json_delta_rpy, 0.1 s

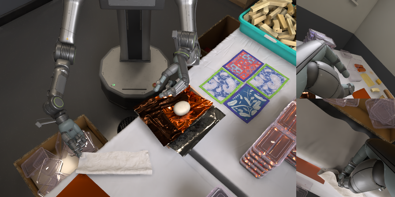R 928 -215 767, 79 60 13, 10 8 -99, 0, tips 18 48 149, 22 62 150, 8 52 76, -12 49 68, -25 48 62. L 797 127 1065, 55 -76 -34, -82 -57 -5, 5, tips 18 -39 148, 18 -73 149, 8 -52 88, -12 -48 78, -26 -46 71. Camera 1337 61 1842, -55 2 -84, 1 100 2

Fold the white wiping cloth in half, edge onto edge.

{"right": {"position": {"x": 1.6, "y": 2.3, "z": 7.5}, "rotation": {"roll": -1.7, "pitch": -0.8, "yaw": 0.6}, "middle": {"middle_x": 0.0, "middle_y": 1.2, "middle_z": -1.2}, "ring": {"ring_x": -0.3, "ring_y": 1.3, "ring_z": -1.2}}}
